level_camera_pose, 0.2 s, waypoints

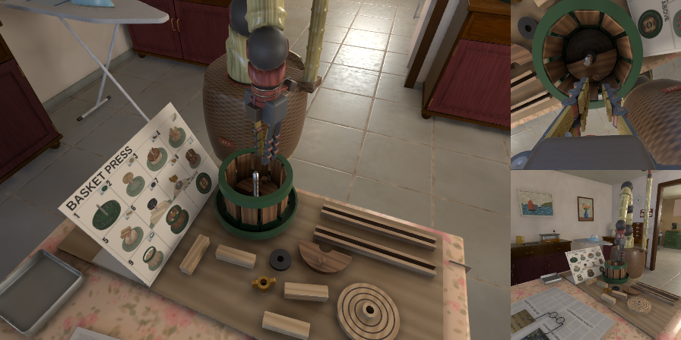R 23 539 595, 0 100 1, -71 -1 70, 23. Base. Camera 1519, 0 71 70, 100 0 0
R506635399500600501429499570023 B500500500

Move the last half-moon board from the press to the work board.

R506636399
